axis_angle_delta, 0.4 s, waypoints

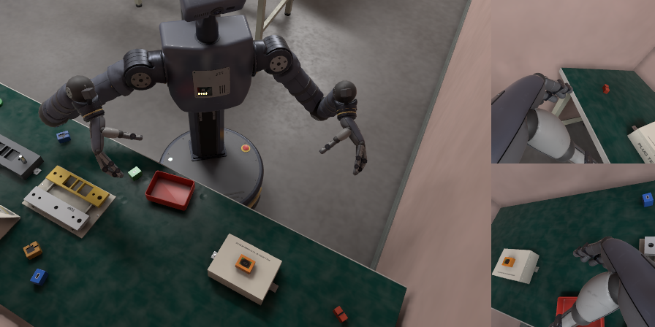R 389 -280 255, 34 78 -53, 76 -56 -33, 96, tips 15 -12 123, 21 106 124, 4 106 125, -13 107 122, -28 104 102. L 476 337 196, 57 -65 -50, -74 -67 3, 96, tips 15 12 123, 21 -106 124, 4 -106 125, -13 -107 122, -28 -104 102. Camera 1060 -132 1198, -52 15 -84, 21 98 5

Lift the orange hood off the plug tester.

right gripper: 8.5; index: -0.4 0.0 0.0; middle: 0.0 -4.4 -1.5; ring: 0.0 -4.2 -0.6; little: 0.2 -2.4 0.7
